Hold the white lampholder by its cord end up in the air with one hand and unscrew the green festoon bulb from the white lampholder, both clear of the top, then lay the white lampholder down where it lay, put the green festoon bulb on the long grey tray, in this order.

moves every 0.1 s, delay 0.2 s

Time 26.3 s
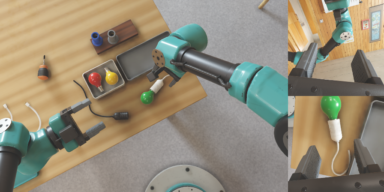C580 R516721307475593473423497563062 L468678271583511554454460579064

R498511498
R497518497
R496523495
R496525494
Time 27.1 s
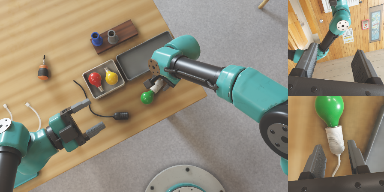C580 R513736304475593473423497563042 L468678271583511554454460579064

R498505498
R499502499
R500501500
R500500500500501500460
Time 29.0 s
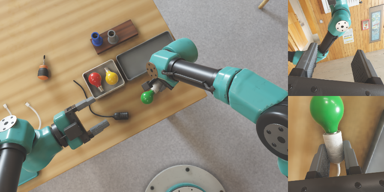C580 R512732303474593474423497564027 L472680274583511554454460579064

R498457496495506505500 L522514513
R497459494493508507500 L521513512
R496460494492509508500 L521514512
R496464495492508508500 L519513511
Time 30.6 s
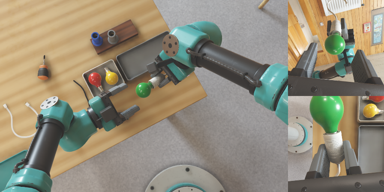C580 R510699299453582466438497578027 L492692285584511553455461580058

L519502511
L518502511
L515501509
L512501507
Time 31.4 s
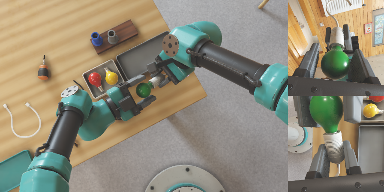C580 R510699299453582466438497578027 L503693292584512553454460580058

L500500500500500500481
hold
hold
hold
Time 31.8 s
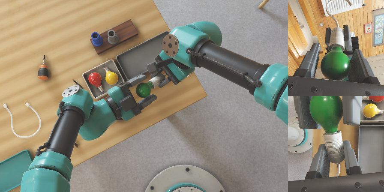C580 R510699299453582466438497578027 L503693292584512553454460580047

hold
hold
L500500500500500500493
hold
L500500500500500500504
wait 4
L499500501489494490500
L499499501476488480500
L498499502466484472500
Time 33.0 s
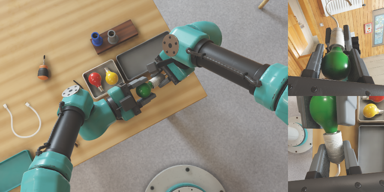C580 R510699299454582466438497578027 L503693292583511554453463580043

L498500503460481468500
L497500502457480466500
L497501502458480467500
R500500499 L497501502460481468500
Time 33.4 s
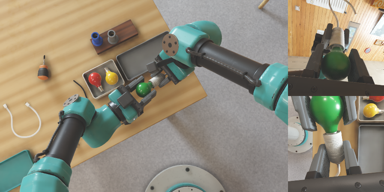C580 R510699299453582466438497578027 L503693293572510569432531566043

L497502502462482469500
L498502501465484472500
L499502501468485474500
L499502501470486477500
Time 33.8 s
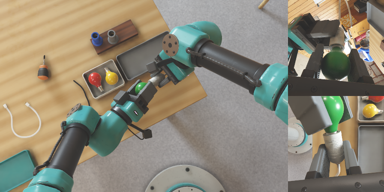C580 R510700299453582467439497579027 L502693293559523578451586511043

L499502500473487478500
L499501500476488481500
L499501500477489482500
L499501501477489481500
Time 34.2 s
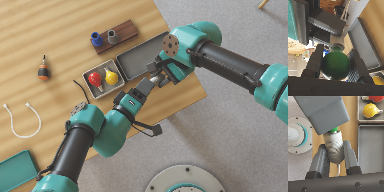C580 R510700299453582467438497579027 L501694293553537576486592465043

L499502501478490482500
L500501500478490482500
L500501500478490482500
L500501500478490482500
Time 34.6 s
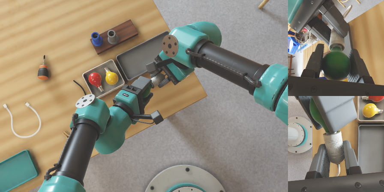C580 R510700299453582467439497579027 L501695293554548569518574435043

L500501500477489482500
L500500500476489481500
L500500499476489481500
L501501499474488480500
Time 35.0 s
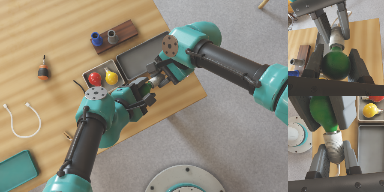C580 R510700299453582467438497579027 L502695292558555560546539420043

L501500499472487478500
L501500499470485476500
L501500499467484473500
L500499499465483472500
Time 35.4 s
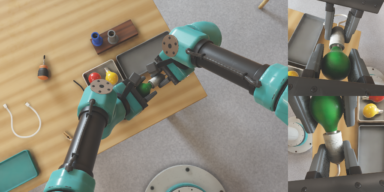C580 R510699299453582467438497578027 L502695291566557548566487426043

L500499498462482470500
L501498498459480468500
L500498498456479466500
L500497499457480466500
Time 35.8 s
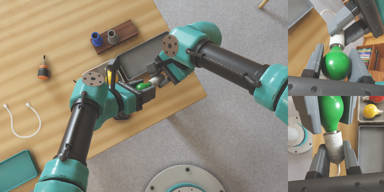C580 R510700299454582466438497578027 L502694291579548538559426469043

L499497499460482469500
L499497499467485474500
L499498499478490482500
L499499499491496493500
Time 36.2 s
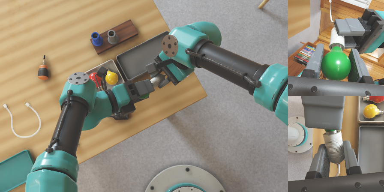C580 R510699299453582466438497578027 L503693291588529538516407534043

hold
L499500499500500500500
L499500499500500500511
L499500500502501502500
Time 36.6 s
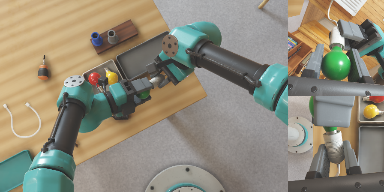C580 R510699299453582466438497578027 L503693291588525540503412547043

L501500501505502504500
L502501501514506511500
L501502500525512520500
L499502500534516527500
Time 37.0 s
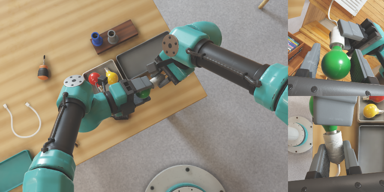C580 R510699299453582466438497578027 L503693291588527540509409542054

L499503500539518532500
L499503500541519534500
L499502501543520535500
L499501501541519533500
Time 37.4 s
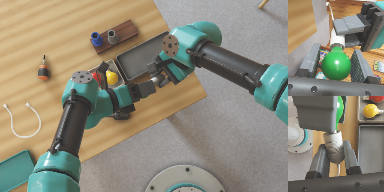C580 R510699299453582466438497578027 L503694291582544537552416485054

L498501502537518530500
L498500502535517529500
L499501501532515526500
L499499501529513523500
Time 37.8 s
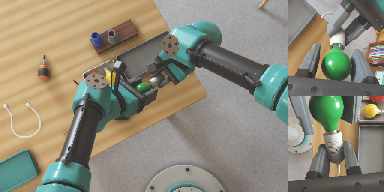C580 R510699299453582466438497578027 L502695292569556546568473431054

L499500502527512521500
L499500502525512520500
L499500501523511519500
L499498501523511518500
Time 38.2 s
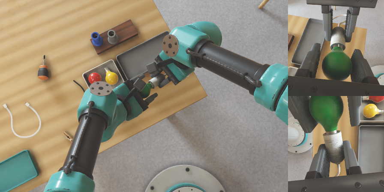C580 R510699299453582466438497578027 L501695292559556558552529420054

L499499501523511518500
L499499501523511519500
L500499501523511518500
L500499500523511518500
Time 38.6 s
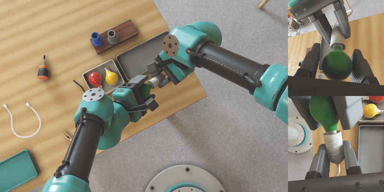C580 R510699299453582466438497578027 L501695293554550568525567430054

L499499500523511518500
L500498501524511519500
L500499501525511520500
L501499500526512521500
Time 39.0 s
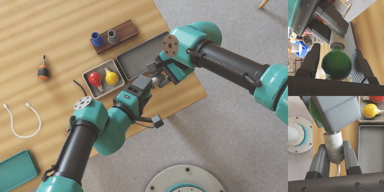C580 R510699299453582466438497578027 L501694293553540575493590456054

L500499500527513522500
L501498500530515524500
L501498500533516526500
L501499499536517529500
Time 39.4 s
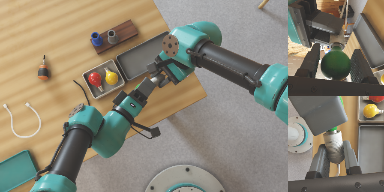C580 R510699299453582466438497578027 L501693293556527578458591499054

L502499499538517530500
L502498499535517528500
L501500498530515524485
L501499499520509516500
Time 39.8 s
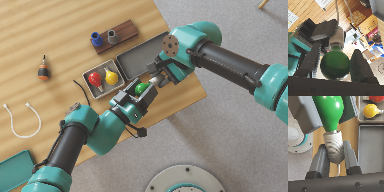C580 R510699299453582466438497578027 L502693293567513573432550554054

L500500500505502504500
L499500501483492487500
L498501502467484473493
L498501502462482469493
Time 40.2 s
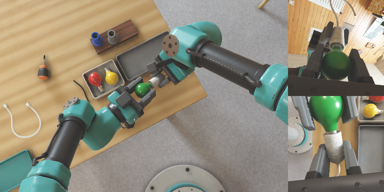C580 R510700299453582467438497579027 L502692293572510568432529567044

L498502501462482470504
L498502501464483471500
L498502501467484473500
L499502500470486476500
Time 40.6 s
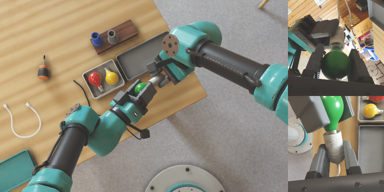C580 R510700299453582466438497579027 L501693293559522577447583517043

L499502500472487478500
L499501500474488479500
L500501500475488480500
L500501500476489481500
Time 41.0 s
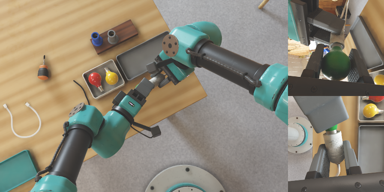C580 R510700299453582467438497579027 L501694293554536576482593468043

L500501500478489482500
L500501500478489482500
L500501500477489481500
L500501500478489481500
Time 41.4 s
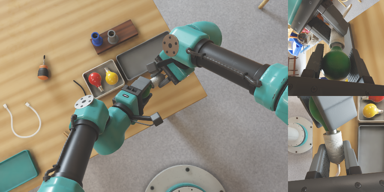C580 R510699299453582467438497579027 L501694292553548570515576437043

L500501499478489482500
L501500499478489482500
L501500499476489480500
L501500499474488479500
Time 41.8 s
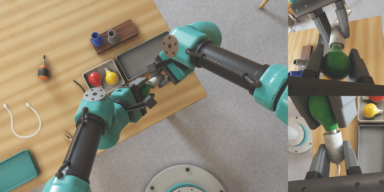C580 R510699299453582467438497579027 L501695292557555561544543421043

L501500499473487478500
L501500499472486477500
L501500499469485475500
L501499499465483472500
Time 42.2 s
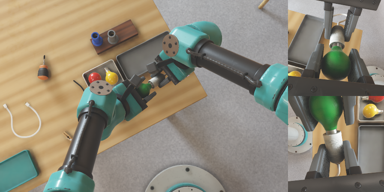C580 R510699299453582467438497578027 L501695291565557550564493424043

L501499498462481470500
L500498498459480468500
L500498499457479466500
L500497499457480466500
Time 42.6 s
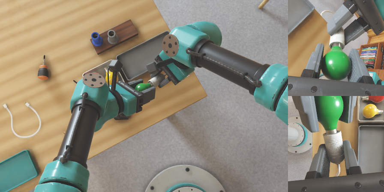C580 R510699299453582466438497578027 L502694290578549539562431463043

L500497499457480466500
L499497499461482469500
L498498499474488479500
L498499499490496492500
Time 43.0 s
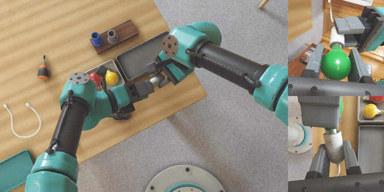C580 R510699299453582466438497578027 L502693290587530538518407532043

hold
hold
L500500500503501502511
L501501501508503506500
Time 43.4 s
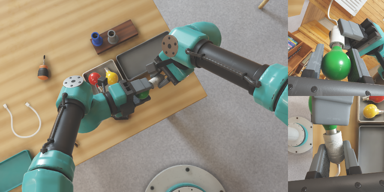C580 R510700299453582466438497579027 L502693290588525540504412547043

L501501500518509514500
L500502499529514523500
L499502500537517529500
L499502501541519533500
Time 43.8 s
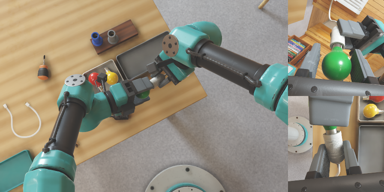C580 R510699299453582466438497578027 L503693290587531537522406527054

L500502501542519534500
L499502501541519533500
L498501501539518532500
L498501501537517530500
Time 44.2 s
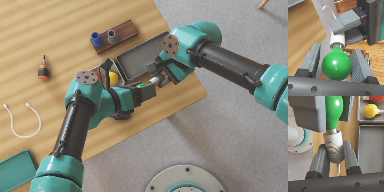C580 R510699299453582466438497578027 L502694291578550539563433461054

L499500502534516527500
L499500502530514524500
L498500501528513523500
L499500501526512522500
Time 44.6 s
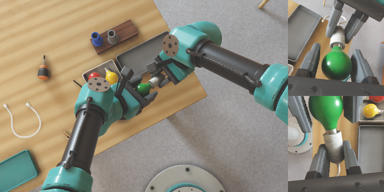C580 R510699299453582466438497578027 L501695291565557551564496423054

L499499501524511520500
L499499501524511519500
L499500501524511518500
L499499501523511518500
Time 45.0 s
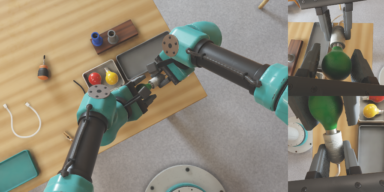C580 R510699299453582466438497578027 L501695292556555562543544421054

L500499501522511518500
L500499501523511519500
L499499501523511518500
L500498501524512519500
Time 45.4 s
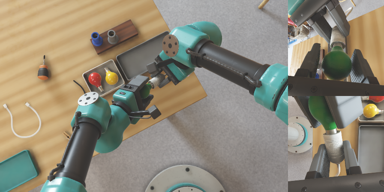C580 R510699299453582466438497578027 L501694292553547571514577438054

L500499500524511519500
L500499500525511520500
L500498500527513521500
L501498500529514523500
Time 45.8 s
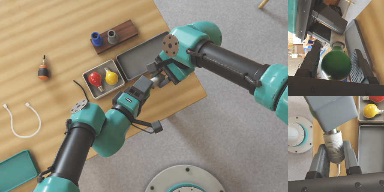C580 R510699299453582466438497578027 L501694293553536577480593470054

L501499500532515526500
L501498500535516528500
L502498499537518530500
L502499498537518530500
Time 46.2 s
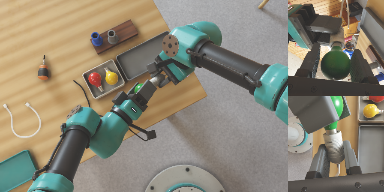C580 R510699299453582466438497578027 L501693293559521578445582519054

L501499499534516527485
L501500499526512520500
L501500499514506511500
L500501501494497495492
